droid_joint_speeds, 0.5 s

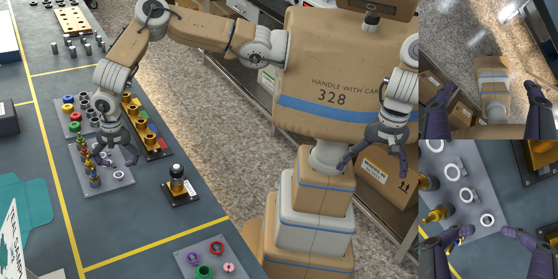R joints -8 107 -20 87 -61 18 -9, 238 -642 41, 0 1 -100, -16 99 1, 41, tips 0 -29 130, 0 28 130. L joints 121 -2 -89 106 -81 28 -70, 282 31 192, 0 0 -100, 0 -100 0, 126, tips 0 75 146, 0 -74 147. Torso joints 504. Base. Camera 1032 -276 828, -77 -10 -63, -16 99 4

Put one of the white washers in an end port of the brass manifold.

[-0.09, -0.04, 0.07, -0.03, 0.02, -0.03, -0.01, 0.67, 0.000, 0.000, 0.000, 0.000, 0.000, 0.000, 0.00, 0.00, 0.00, 0.00, 0.00, 0.00, 0.00, 0.00, 0.000, 0.000, 0.000, 0.000, 0.000, 0.000, 0.000, 0.000, 0.000, 0.000]
